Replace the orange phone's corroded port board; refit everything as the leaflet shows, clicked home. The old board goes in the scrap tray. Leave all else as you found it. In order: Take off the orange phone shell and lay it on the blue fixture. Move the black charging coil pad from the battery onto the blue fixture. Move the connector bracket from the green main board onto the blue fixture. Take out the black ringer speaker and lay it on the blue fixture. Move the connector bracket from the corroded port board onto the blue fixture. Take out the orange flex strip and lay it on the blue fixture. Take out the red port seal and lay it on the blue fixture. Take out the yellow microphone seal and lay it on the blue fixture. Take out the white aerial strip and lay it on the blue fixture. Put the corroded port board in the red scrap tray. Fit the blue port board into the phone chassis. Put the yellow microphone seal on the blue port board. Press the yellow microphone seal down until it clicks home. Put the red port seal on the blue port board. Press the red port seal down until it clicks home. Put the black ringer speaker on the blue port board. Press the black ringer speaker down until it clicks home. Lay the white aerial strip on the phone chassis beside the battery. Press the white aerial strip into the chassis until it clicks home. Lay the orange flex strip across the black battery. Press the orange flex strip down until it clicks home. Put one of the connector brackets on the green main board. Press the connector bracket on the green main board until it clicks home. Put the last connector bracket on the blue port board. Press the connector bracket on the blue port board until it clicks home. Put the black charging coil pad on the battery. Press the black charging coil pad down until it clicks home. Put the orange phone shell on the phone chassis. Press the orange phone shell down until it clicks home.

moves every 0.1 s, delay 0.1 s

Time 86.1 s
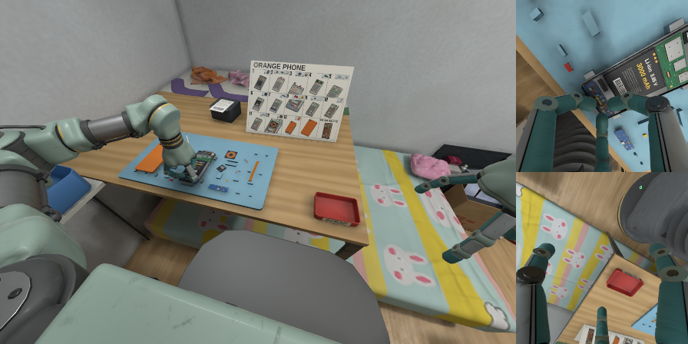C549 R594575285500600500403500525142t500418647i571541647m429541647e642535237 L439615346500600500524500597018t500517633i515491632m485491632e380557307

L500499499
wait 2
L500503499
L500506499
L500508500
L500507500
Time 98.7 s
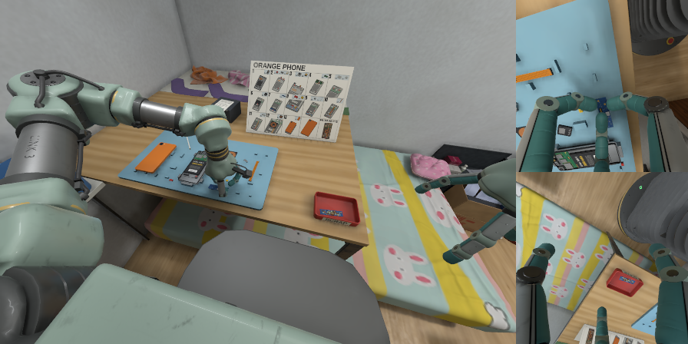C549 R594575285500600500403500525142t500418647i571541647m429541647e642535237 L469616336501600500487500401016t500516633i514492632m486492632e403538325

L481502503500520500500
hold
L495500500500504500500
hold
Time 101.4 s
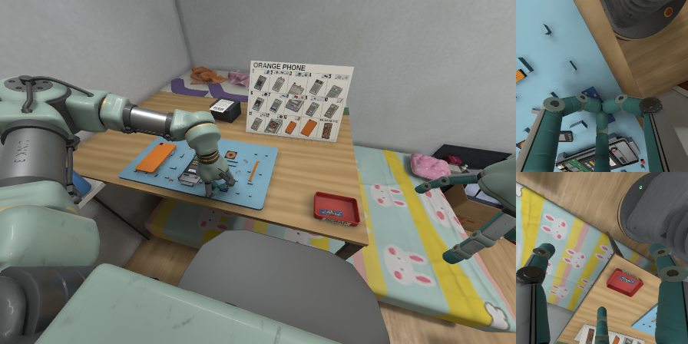C549 R595575285500600500403500525142t500418647i571541647m429541647e642535237 L466620336500600500476500403004t500510633i509495633m491495633e400540323

L499497499
L499495499
L496493500
L492491502
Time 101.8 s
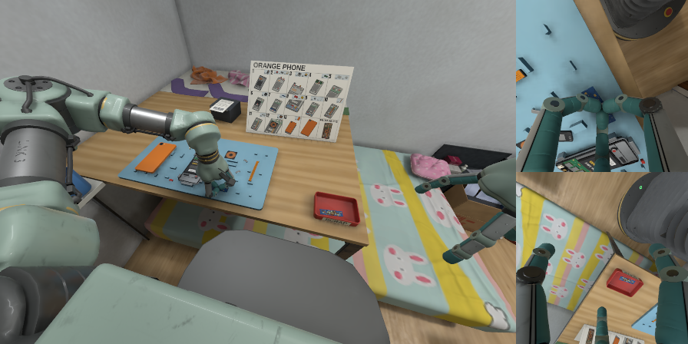C549 R595575285500600500403500525142t500418647i571541647m429541647e642535237 L466619336500600500476500403004t500510633i509495633m491495633e399539323

L483491505
L473491508
L457491513
L444491517
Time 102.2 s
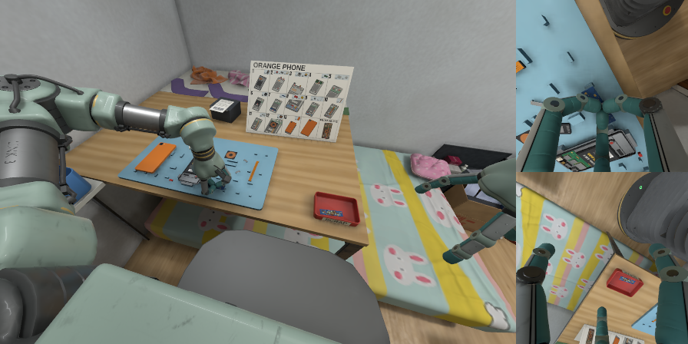C549 R594575285500600500403500525142t500418647i571541647m429541647e642535237 L461617338500600500476500403004t500510633i509495633m491495633e394538319

L440493518
L445495516500501500500
L457498513
L470500509
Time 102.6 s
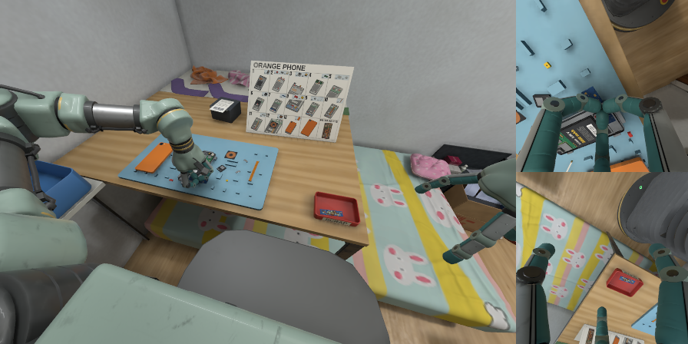C549 R594575285500600500403500525142t500418647i571541647m429541647e642535237 L443615344501600500475500403004t500510633i509495633m491495633e383539309

L482500505e494499493
hold
L496499500
hold
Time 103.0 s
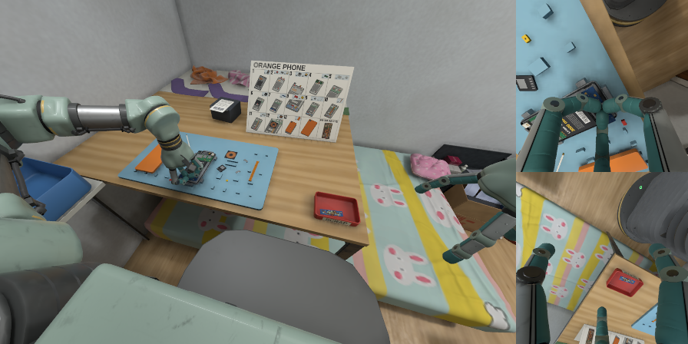C549 R595575285500600500403500525142t500418647i571541647m429541647e642535237 L438615345501600500475500403004t500510633i509495633m491495633e381539307

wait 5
L501498500
hold
hold
L501499499
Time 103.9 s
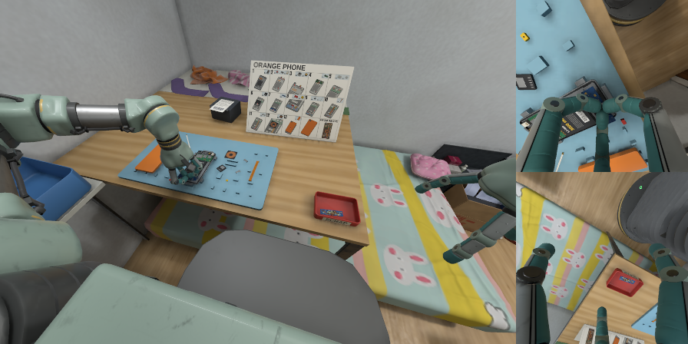C549 R595575285500600500403500525142t500418647i571541647m429541647e642534237 L438615345500600500475500403004t500510633i509495633m491495633e381539307

hold
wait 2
L500502499500500498500
L500504499499500496500
L499506499499500495500
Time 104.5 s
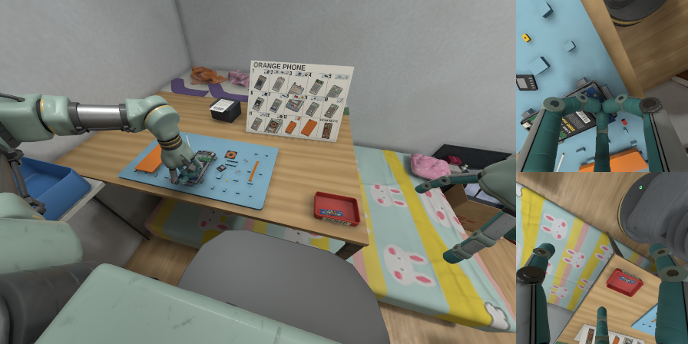C549 R595575285500600500403500525142t500418647i571541647m429541647e642534237 L439616345502600499475500403004t500510633i509495633m491495633e381539307

L499506499
L499505499
L500503499
hold
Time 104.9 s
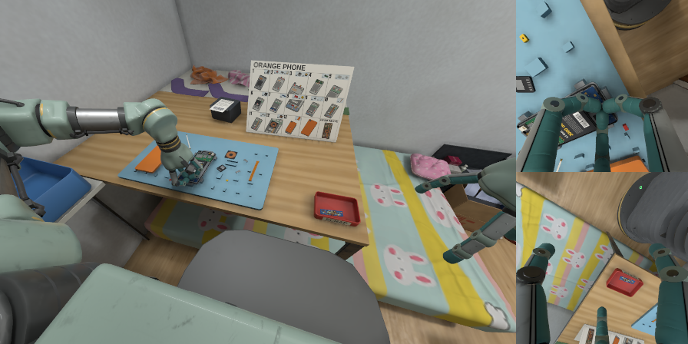C549 R595575285500600500403500525142t500418647i571541647m429541647e642534237 L439618345505600499475500403004t500510633i509495633m491495633e380541306

L499500498
L498500498500500501500
hold
L498500498501500503500
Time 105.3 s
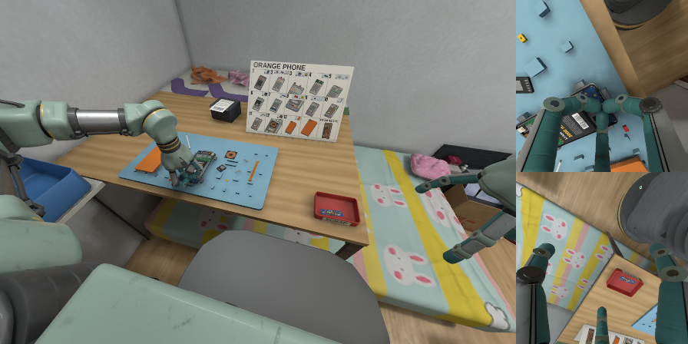C549 R595575285500600500403500525142t500418647i571541647m429541647e642534237 L438618345504600499475500403004t500510633i509495633m491495633e380541306

L499500498501500504500
L500499499501500504500
L501499500501500503500
hold
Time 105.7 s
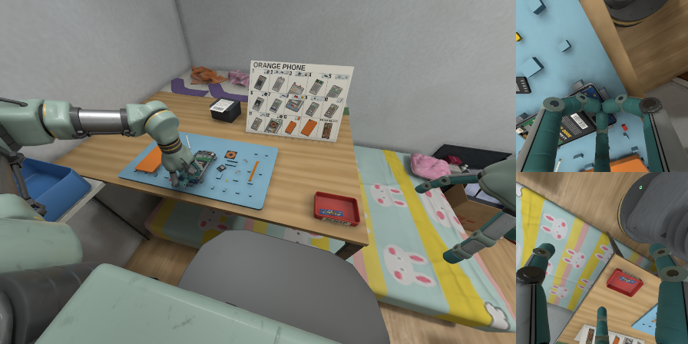C549 R595575285500600500403500525142t500418647i571541647m429541647e642534237 L438618345501600500475500403004t500510633i509495633m491495633e381540307

hold
L500499499
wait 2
Lt500498499i497501498m502501498
Lt500500501i499500500m501500500
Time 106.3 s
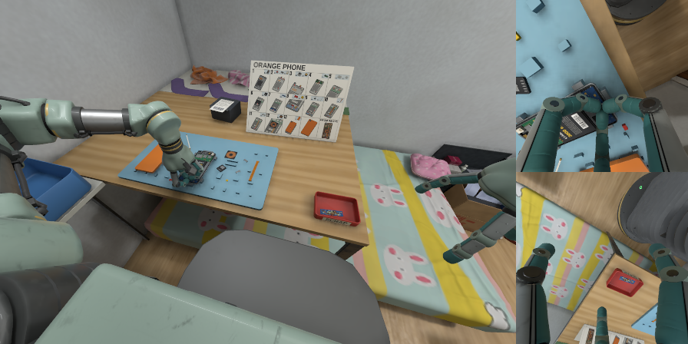C549 R595575285500600500403500525142t500418647i571541647m429541647e642534237 L438618345500600500475500403004t500510633i509495633m491495633e381540308

Lt500502500i501499500m499499500
Lt500503500i503499500m497499500
Lt500505500i504498500m496498500
Lt500504500m496498500
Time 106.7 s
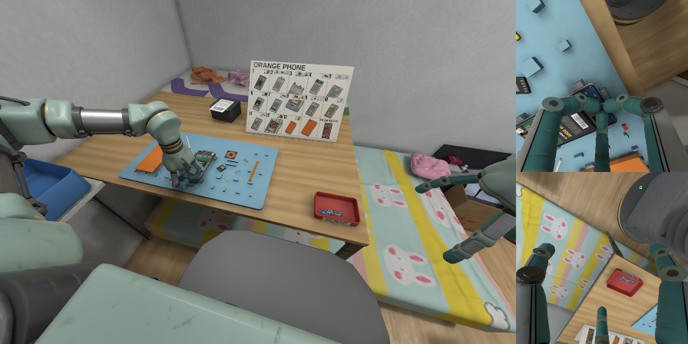C549 R595575285500600500403500525142t500418647i571541647m429541647e642534237 L438618345500600500475500403011t500513633i512493633m488494633e381540308

Lt500503500
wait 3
L500498499
L500496499
L500494499
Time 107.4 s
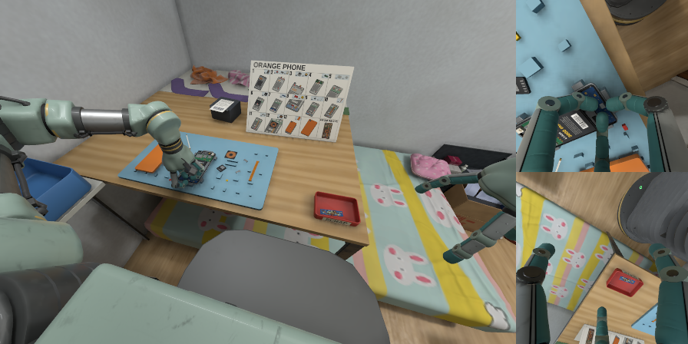C549 R595575285500600500403500525142t500418647i571541647m429541647e642534237 L438618345500600500475500403014t500515633i513493633m487493633e381540308

L500491499
L500491499
hold
hold
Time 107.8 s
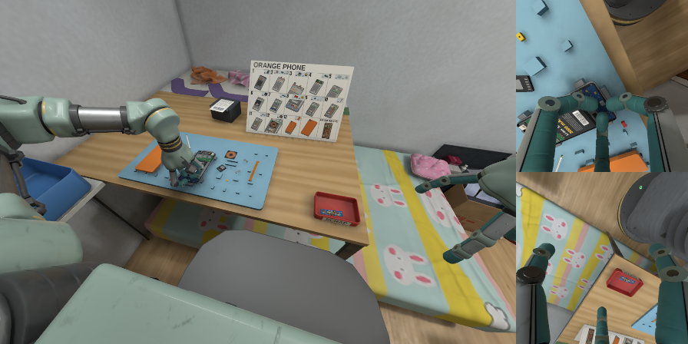C549 R595575285500600500403500525142t500418647i571541647m429541647e642534237 L438616345500600500475500403014t500515633i513493633m487493633e381539307

hold
hold
L506496500500494500500
L514494500499487500500
L529493501499474500500
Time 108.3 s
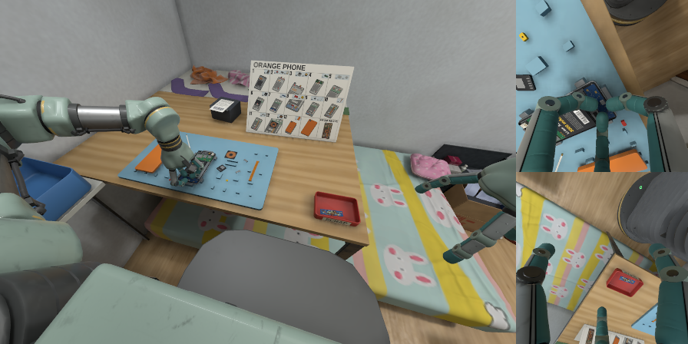C549 R594575285500600500403500525142t500418647i571541647m429541647e642534237 L440615345500600500482500402014t500515633i513493633m487493633e382539308

L543494502499462501500
L559496503499449501500
L569499503499441502500
L568501502499442502500
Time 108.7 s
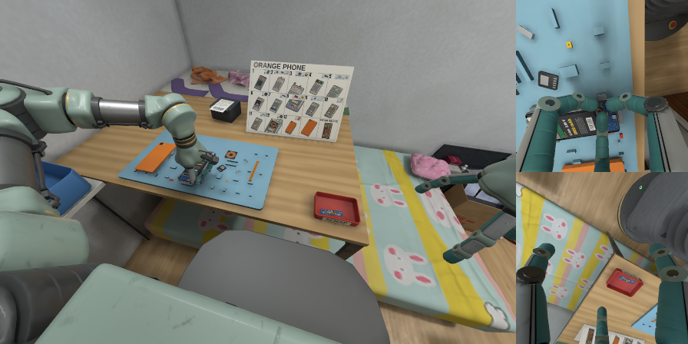C549 R595575285500600500403500525142t500418647i571541647m429541647e642534237 L454614346499600499523499403014t500515633i513493633m487493633e393538318

L559503501499449501500
L544505500499461501500
L530505500500473500500
L517504499500484500500
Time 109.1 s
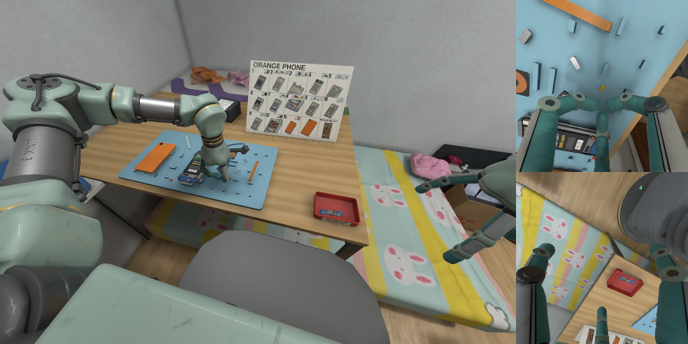C549 R594575285500600500403500525142t500418647i571541647m429541647e642534237 L469616347498600497564498423014t500515633i513493633m487493633e405540327

L508502500
hold
hold
hold
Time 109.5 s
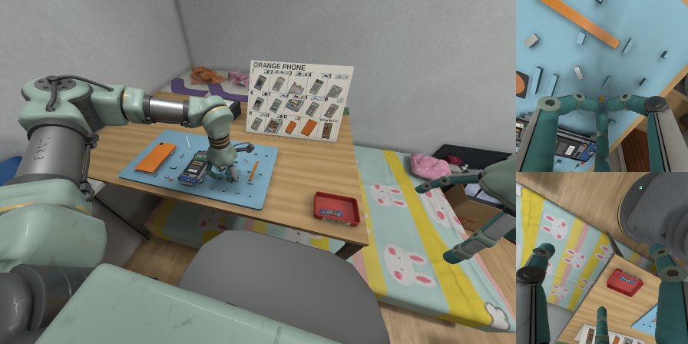C549 R594575285500600500403500525142t500418647i571541647m429541647e642534237 L472617347499600497569498428014t500515633i513493633m487493633e407541328

hold
L499504499500499500500
L499510498
L499513498500498500500
L500512499
L500509499
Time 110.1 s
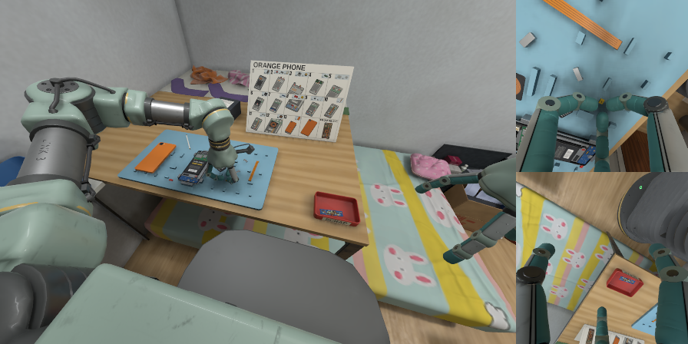C549 R594575285500600500403500525142t500418647i571541647m429541647e642534237 L472619347499600497570498429014t500515633i513493633m487493633e407543328

L500506499
hold
hold
hold
